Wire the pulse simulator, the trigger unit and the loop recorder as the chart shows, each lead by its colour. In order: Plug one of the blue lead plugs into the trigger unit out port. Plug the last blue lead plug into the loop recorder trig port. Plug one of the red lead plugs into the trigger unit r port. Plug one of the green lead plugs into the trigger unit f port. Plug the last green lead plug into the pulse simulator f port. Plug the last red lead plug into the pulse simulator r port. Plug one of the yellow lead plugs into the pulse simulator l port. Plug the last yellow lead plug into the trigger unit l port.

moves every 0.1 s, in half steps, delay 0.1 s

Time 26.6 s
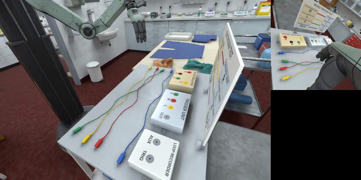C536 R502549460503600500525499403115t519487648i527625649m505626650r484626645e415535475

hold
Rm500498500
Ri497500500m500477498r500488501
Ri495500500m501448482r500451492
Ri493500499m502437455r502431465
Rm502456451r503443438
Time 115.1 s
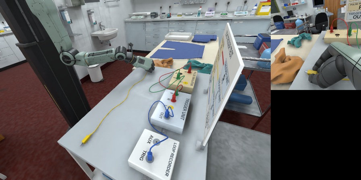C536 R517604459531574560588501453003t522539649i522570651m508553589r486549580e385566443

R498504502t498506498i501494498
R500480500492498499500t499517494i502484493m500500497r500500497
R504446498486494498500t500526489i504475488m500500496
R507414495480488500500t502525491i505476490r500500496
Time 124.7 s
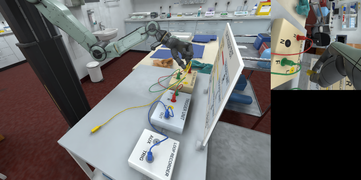C536 R559578396521561424596501528001t519541649i522567651m508554576r486551567e436561437

R503560490475504491500
R503542494483502492500
R500522498
hold
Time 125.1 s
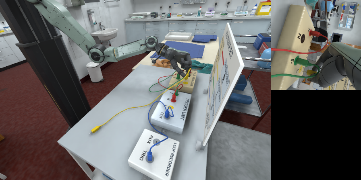C536 R560586394523549416597499526001t519541649i522567651m508554576r486551567e433564439

hold
hold
R500502500498500500500
hold
hold
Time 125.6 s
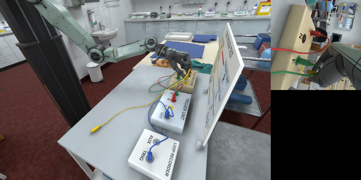C536 R560587394523548416597499526001t519541649i522567651m508554576r486551567e432564439

hold
R500502500499506492500
R500506502496512483500
R500508504494512481500
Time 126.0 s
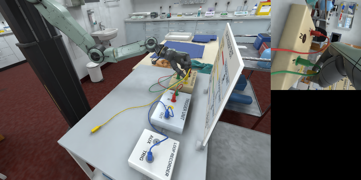C536 R560587394523548415597497524001t519541649i522567651m508554576r486551567e432564440

R500506504494512481500
R500508502
R502510502498502496500
R500510500
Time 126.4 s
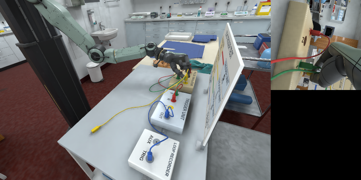C536 R559588394521542412598486516001t518541649i522567651m508554576r486551567e432564442

R498510500
hold
hold
hold
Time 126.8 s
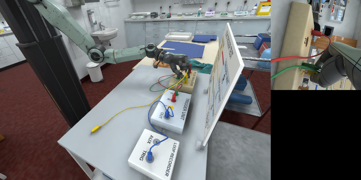C536 R559589395522542412597485517001t518541649i522567651m508554576r486551567e431565442

hold
R498510498
R496512500
R494516499
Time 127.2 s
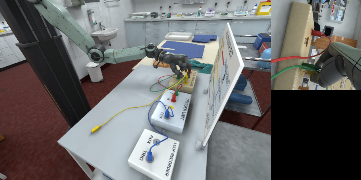C536 R559589395522542412597485517001t518541649i522567651m508554576r486551567e431565442

R494520497
R494524497
R494524497
R494530497
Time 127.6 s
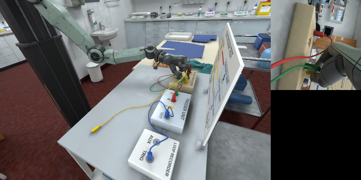C536 R559591395522541412597484517000t517542649i521568651m508554576r486551567e431565442

R495534495
R495532495
hold
hold
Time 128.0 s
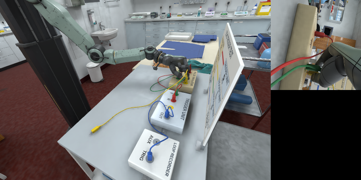C536 R559592395523541412597483517000t515543648i521569651m508554575r486551567e431565442

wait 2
R493530493
R493534493
R493536493
R493536493
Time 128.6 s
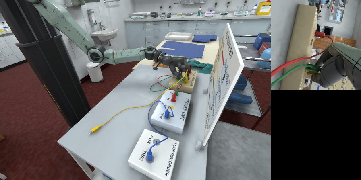C536 R559592395523541412597483517000t513544648i521569651m508555575r486551567e431565442

hold
hold
R497518496t510526490i506468486
R500502500t509518494i504477491m500499503r500499503
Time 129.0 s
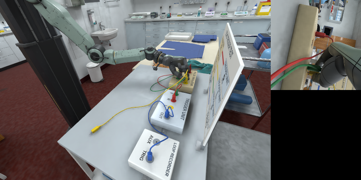C536 R559592395523542412597484517000t513544648i521569651m508555575r486551567e431565442

R500502500t507503499i501495497m500499504r500499506
R500500500t506493501i499509500m500499511r500496509
R501480490t506492501i499508499m500499507r500497508
R504462480t504493501i499507499m500500506r500499506
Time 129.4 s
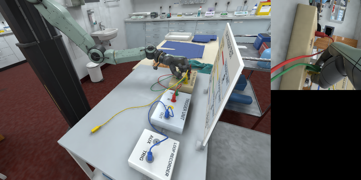C536 R559590394521542412598485517007t519538649i521575651m508553585r486548577e431565442

R504468484t501497500i500503499m500500504
R501490494i500501500
hold
Ri500499500m500500501
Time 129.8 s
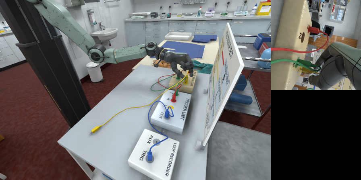C536 R560586392521542412598485516011t520535649i521578650m508553589r486548579e432564441

Ri500499500
hold
Rt500502500
Rt499505500i500496500
hold
R500500498t499504500i500496500
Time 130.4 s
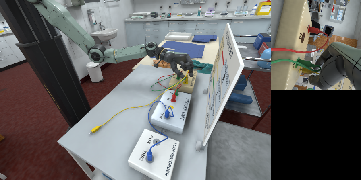C536 R560586392521542412598485516007t519538649i521575650m508553589r486548579e432564441

Rt500504500i500496500
Rt500504500i500496500
Rt500504500i500495500
Rt500505500i500495500
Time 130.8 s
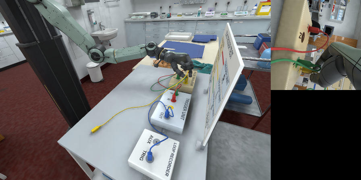C536 R560586392521542412598485516000t519543649i521570650m508553589r486548579e432564441

Rt501500500i500495500
Rt501504498i501495498
Rt502512496i502489496m500500497r500501497
R500502500t502520493i503483493m500500496r500500496
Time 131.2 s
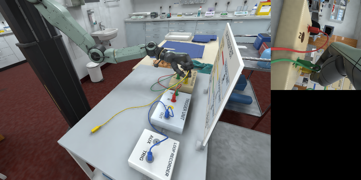C536 R560586392521542412598485516000t519544648i522566650m508553589r486548579e432564441

Rt503520493i504481492
Rt503521492i504480491m500500496r500500497
Rt503522491i503477489m500500496r500500497
Rt502523490i501475488m500500496r500500497
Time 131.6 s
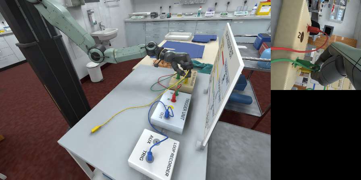C536 R560585392522542412597485517000t520549647i526565650m508553584r486549575e432564441

Rm500500496r500501497
Rm500500496r500501497
R498506502m500500497r500501497
R498512502m500501497r500501497
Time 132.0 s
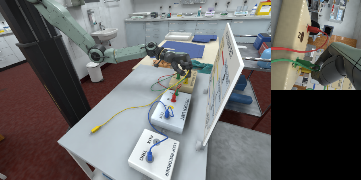C536 R560586392522542412597485517000t519550647i524564649m508553579r486550571e432564441

R496518502
R494526499
R494532499m500500499r500501499
R494540499
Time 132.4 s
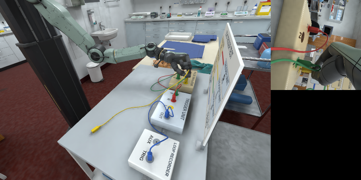C536 R560586392522541412597484517000t518551647i523565649m508554576r486550568e432564441

R492544497
R492544497
hold
hold
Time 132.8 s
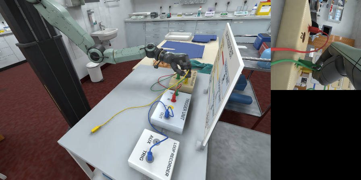C536 R560587392523540411597482517000t517552646i523566650m508554576r486551567e432564441

R493544495
R489544493
R489546491
R491546493
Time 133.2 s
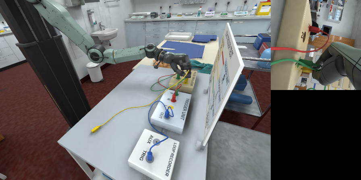C536 R559588391523541412597483517000t517552646i523566650m508554576r486551567e431565440

hold
hold
hold
R496516498
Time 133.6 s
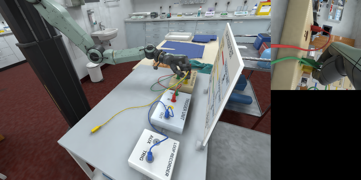C536 R559588391523541412597482517000t517552646i523566650m508554576r486551567e431565440

R498496500
R500494500
hold
hold
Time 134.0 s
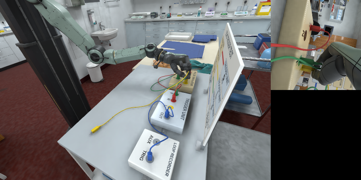C536 R559587391522542412597485517000t519552646i524565650m508554576r486551567e431565440

hold
R498502500
R498504500t502511495i501483492m500499503r500499503
Rt501495500i499499498m500499507r500497507
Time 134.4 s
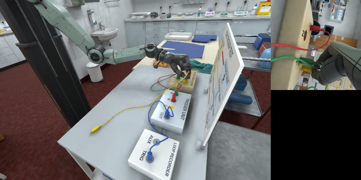C536 R559588391522542412597485517000t519551646i523565649m508554576r486551568e431565440

R498504500t501485502i498511501m500499507r500498507
Rt501483502i498513501m500500510r500499507
Rt500485502i498513501m500500507r500500506
Rt500495501i499506501m500499504
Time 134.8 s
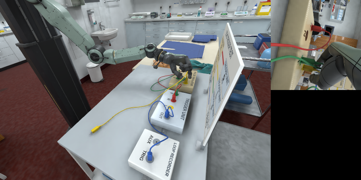C536 R559588391521542412598485516012t520534648i521577650m508553588r486549578e431565440

Ri500501500m500500502
R500494502t500502500i500498500
R496474514
R491452525
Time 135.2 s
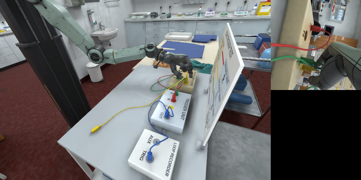C536 R558586392521542412598485516012t520534649i520578650m508552590r486549580e431565441

R477434527502504500500
R458432517504510500500
R435458488506518503500
R420488460506524503500
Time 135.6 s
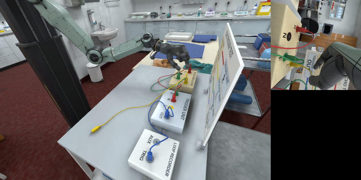C536 R549573395515545412598485510012t519535649i520578650m508553590r486549580e427568443

R416506446508526503500
R414510441508526503500
R414512441506526503500
R414512441506528503500
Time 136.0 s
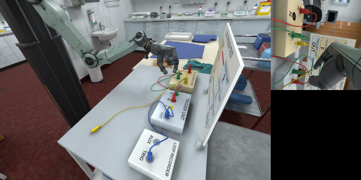C536 R530575383499550413599487491012t519535649i520578650m508553590r486549580e418572440

R415512439508528503500
R415512439508526503500
R415512439508526503500
R415510439508528503500
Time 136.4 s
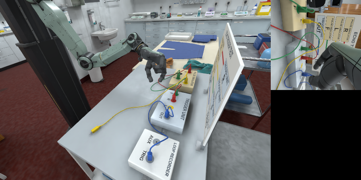C536 R511578370482555418595489472012t519535649i520578650m508553590r486549580e412575438

R412512441508528503500
R414512441506526503500
R415512439506526503500
R415512439508526503500
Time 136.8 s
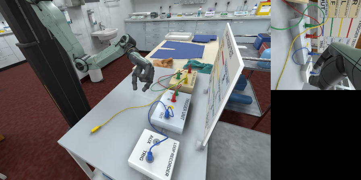C536 R491580358467559427588493454012t519535649i520578650m508553590r486549580e406576435

R415512439508526503500
R414512441508526503500
R414512441508524503500
R414514441506524503500
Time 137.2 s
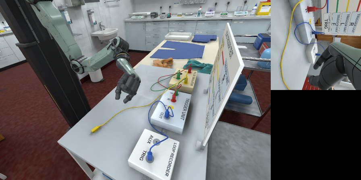C536 R472583345453563438579498438012t519535649i520578650m508553590r486549580e402577431

R418524444506520503500
R424534449504516500500
R438540460502510500500
R457540473
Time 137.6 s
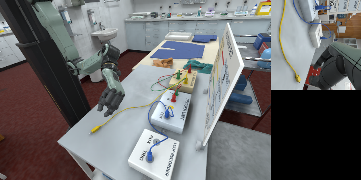C536 R455590335446565447570501429012t519535649i520578650m508553590r486549580e396578430

R479524487
R494508497
hold
hold
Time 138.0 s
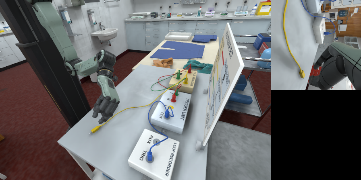C536 R453593333446565447570501429012t519535649i520578650m508553590r486549580e394579431

R495516495
R487532488498500500500
R486540486
R485542488
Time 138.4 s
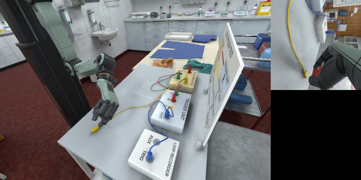C536 R451599331445564446570500429012t519535649i520578650m508553590r486549580e392579431

R487536488
R491528491
R495514495
hold
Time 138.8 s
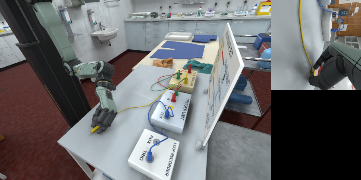C536 R449605329446564446570500429012t519535649i520578650m508553590r486549580e390580432

hold
hold
Rt500503500i500496500
Rt500505500i501495500
Ri501494500
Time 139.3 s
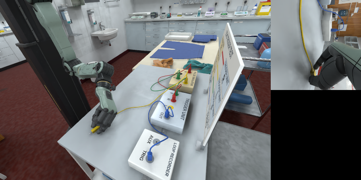C536 R449605329446564446571500429008t519537649i521577651m508553590r486549580e390580432

Rt500505500i501493500
Rt500504500i501493500
Rt500504500i501492499
Rt500502500i501492499
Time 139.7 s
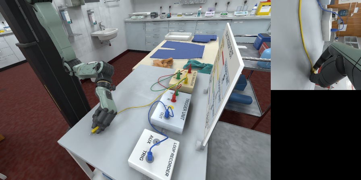C536 R449604329446564446571499429002t520541649i521572651m508553590r486549580e390580432

Rt501510497i502486496m500500498r500500499
Rt502520492i504477491m500499496r500500496
Rt503528488i506470486
Rm500500496r500500496
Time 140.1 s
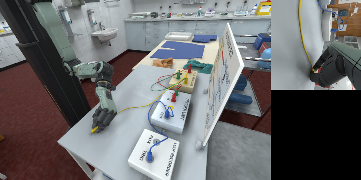C536 R449604329446564446571499429000t519543648i521569651m508552586r486549576e390580432

Rt504527489m500500496r500500497
Rm500500496r500500497
Rm500500496r500501497
hold
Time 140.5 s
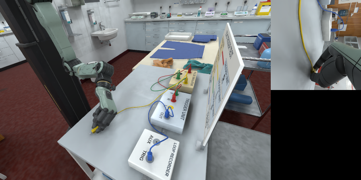C536 R449604329446564446571499429000t519543648i521570651m508552581r486549572e390580432

Rm500500496r500501497
R500488500502502496500
R504462500503506490500m500501497r500501497
R510430501504510482500
